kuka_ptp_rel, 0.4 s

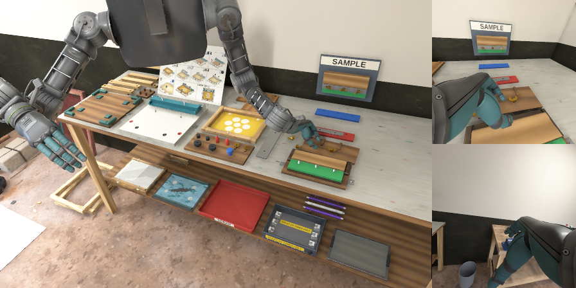R joints 44 36 -16 94 76 -71 1, 630 -201 429, 9 51 -86, 84 43 34, 96, tips 15 -12 123, 21 106 124, 4 106 125, -13 107 122. L joints -16 10 13 110 -37 -101 144, 311 536 83, 34 50 -80, 84 -54 2, 23, tips 15 -20 124, 15 -73 125, 7 -43 74, -10 -40 66. Torso joints 514. Base. Camera 1230 104 869, -79 3 -62, 11 99 -9

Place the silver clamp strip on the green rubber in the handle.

L: PTP_REL {A1 -14.41, A2 -0.11, A3 7.95, A4 8.93, A5 6.08, A6 5.80, A7 -0.69}
L: GRIP(23.2)
